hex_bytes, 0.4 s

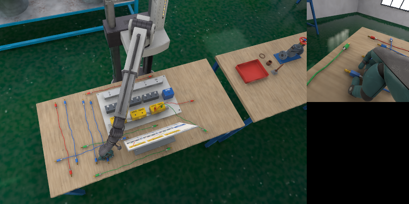R -191 1470 251, 15 90 -41, -91 -3 -41, 9, tips 18 28 104, 17 68 106, 7 37 86, -8 31 78, -18 32 70. Base. Camera 2276, 8 90 43, 100 -9 0

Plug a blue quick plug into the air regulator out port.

7DC7FA8618047FF7F9E69800800800800800800800800800800800800800800800800800800
